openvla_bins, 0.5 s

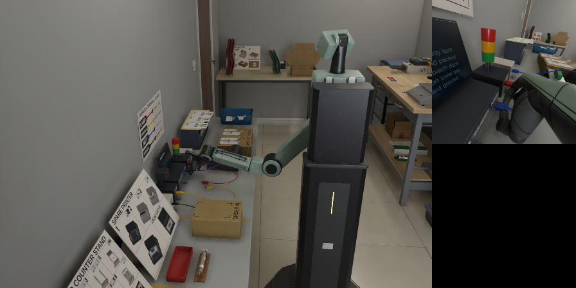R -152 162 2197, -44 78 43, 9 -44 89, 2, tips 22 41 128, 25 71 131, 8 53 77, -13 50 69. Base. Camera 1059, -3 -91 -40

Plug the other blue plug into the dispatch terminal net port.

125 128 128 128 128 128 0 128 128 128 128 128 128 128 129 127 128 129 128 128 128 128
